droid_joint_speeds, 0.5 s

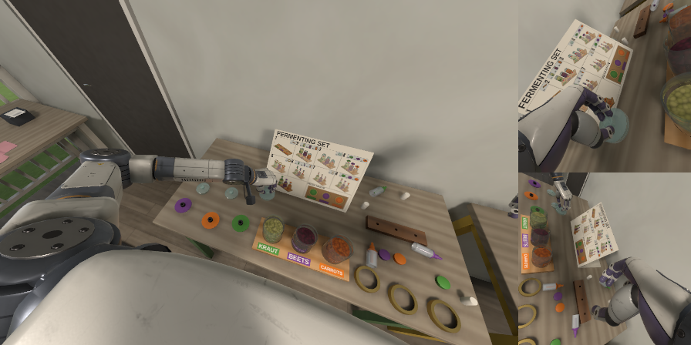R joints 62 94 -54 100 119 -71 -46, 440 -460 427, 0 0 -100, 64 77 0, 44, tips 15 17 124, 24 76 125, 6 77 125, -10 40 66, -21 39 60. L joints 51 52 -84 111 37 -35 25, 491 126 151, 13 -3 -99, -66 74 -11, 14, tips 14 -31 124, 24 -59 126, 6 -60 125, -10 -42 56, -22 -42 51. Torso joints 914. Base. Head 20 52. Camera 120 26 768, 57 21 -79, 35 -94 0

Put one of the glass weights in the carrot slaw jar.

[0.00, 0.00, 0.00, 0.00, 0.00, 0.00, 0.00, 0.54, 0.000, 0.000, 0.000, 0.000, 0.000, 0.000, 0.000, 0.000, 0.000, 0.000, 0.000, 0.000, 0.000, 0.000, 0.000, 0.02, -0.48, 0.00, 0.11, -0.11, -0.39, 0.05, 1.00, 0.000, 0.000, 0.000, 0.000, 0.000, 0.000, 0.000, 0.000, 0.000, 0.000, 0.000, 0.000, 0.000, 0.000, 0.000, -0.001, 0.000, 0.000, 0.000, 0.00, 0.00]
